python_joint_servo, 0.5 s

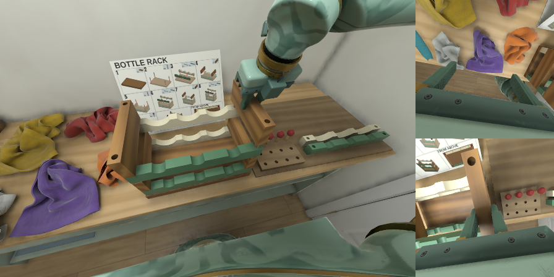R joints 136 48 -107 128 -111 96 46, 430 -185 258, 29 0 -96, 3 -100 1, 26. L joints 140 70 -108 90 158 -141 75, 450 457 321, 0 0 -100, 0 -100 0, 110. Torso joints 288. Base. Camera 160 -15 495, 59 -12 -80, -20 -98 0
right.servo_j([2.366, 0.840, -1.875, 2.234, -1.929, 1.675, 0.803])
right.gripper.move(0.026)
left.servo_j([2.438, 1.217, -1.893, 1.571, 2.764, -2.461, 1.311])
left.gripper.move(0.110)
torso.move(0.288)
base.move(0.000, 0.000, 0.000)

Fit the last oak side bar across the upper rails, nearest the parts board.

right.servo_j([2.356, 0.862, -1.873, 2.263, -1.946, 1.659, 0.835])
right.gripper.move(0.000)
